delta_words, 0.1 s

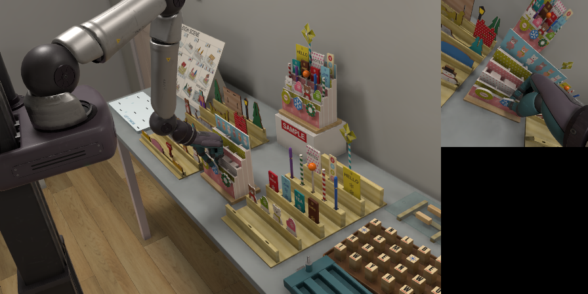R -125 817 1287, 10 99 5, 90 -11 43, 0, tips 15 38 125, 16 53 126, 7 45 65, -10 42 57, -22 42 52. Base. Camera 917, -7 51 86, 99 13 0

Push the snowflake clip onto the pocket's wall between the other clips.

R left 1 down 2 tipaway 0t501508497i501492497m500500500r500500500l500500500 B500500500
